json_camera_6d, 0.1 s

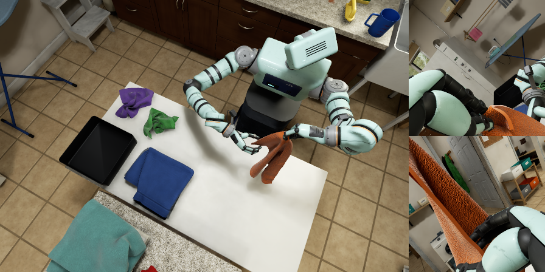R 220 28 953, 97 5 26, 5 93 -37, 30, tips 12 18 105, 18 60 105, 3 61 105. L 275 1 758, -42 25 87, 88 33 33, 0, tips 13 -30 104, 18 -42 105, 3 -43 104. Base. Camera 2014, 1 -37 -93
{"right": {"position": [0.220, 0.028, 0.953], "rotation": [0.255, -0.366, -0.895, 0.053, 0.929, -0.365], "gripper": 0.030, "thumb": [0.012, 0.018, 0.105], "index": [0.018, 0.060, 0.105], "middle": [0.003, 0.061, 0.105]}, "left": {"position": [0.275, 0.001, 0.758], "rotation": [0.204, -0.908, 0.366, 0.882, 0.333, 0.334], "gripper": 0.000, "thumb": [0.013, -0.030, 0.104], "index": [0.018, -0.042, 0.105], "middle": [0.003, -0.043, 0.104]}, "base": [0.000, 0.000, 0.000]}

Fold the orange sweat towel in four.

{"right": {"position": [0.223, 0.028, 0.953], "rotation": [0.256, -0.367, -0.894, 0.053, 0.929, -0.366], "gripper": 0.030, "thumb": [0.012, 0.018, 0.105], "index": [0.017, 0.060, 0.105], "middle": [0.004, 0.061, 0.105]}, "left": {"position": [0.275, 0.001, 0.758], "rotation": [0.204, -0.908, 0.366, 0.882, 0.333, 0.333], "gripper": 0.000, "thumb": [0.018, -0.068, 0.081], "index": [0.014, -0.014, 0.088], "middle": [0.004, -0.032, 0.098]}, "base": [0.000, 0.000, 0.000]}
